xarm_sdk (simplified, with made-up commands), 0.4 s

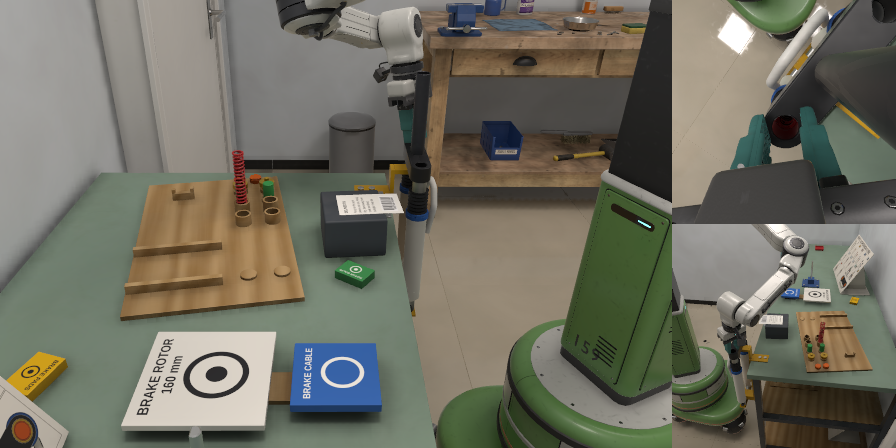R 189 -416 109, -9 22 -97, 91 41 0, 29. Base. Camera 840 590 558, -36 -79 -49, -91 42 0
arm.set_servo_cartesian([188.8, -415.9, 108.7, 179.7, -13.6, 114.1])
arm.set_gripper_position(260)
base.move(0.0, 0.0, 0.0)

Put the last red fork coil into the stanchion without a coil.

arm.set_servo_cartesian([188.9, -416.0, 117.4, 179.7, -13.6, 114.1])
arm.set_gripper_position(327)
base.move(0.1, 0.0, 0.0)
